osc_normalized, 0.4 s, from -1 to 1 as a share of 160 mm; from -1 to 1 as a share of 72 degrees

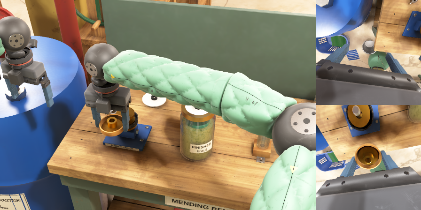R 721 186 965, 1 0 -100, 12 -99 0, 70. L 713 435 1000, 0 0 -100, 0 -100 0, 110. Camera 34 -240 1687, 71 30 -64, 36 -93 -3

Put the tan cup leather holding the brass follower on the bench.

[-0.022, -0.003, -0.564, 0.000, 0.000, 0.000, -0.22, 0.009, -0.001, -0.006, 0.000, 0.000, 0.000, -1.00]
